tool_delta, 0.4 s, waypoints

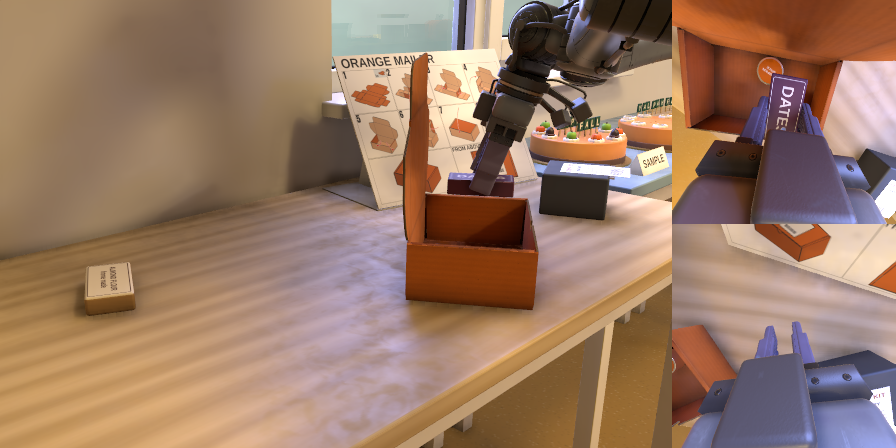R 257 262 1168, -32 93 18, 49 0 87, 24. L 204 231 930, -31 95 6, 22 0 98, 44. Base. Camera 1133, 0 30 95, 100 0 0

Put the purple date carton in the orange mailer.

R500500499500500500500 L499525498499499498498 B500500500
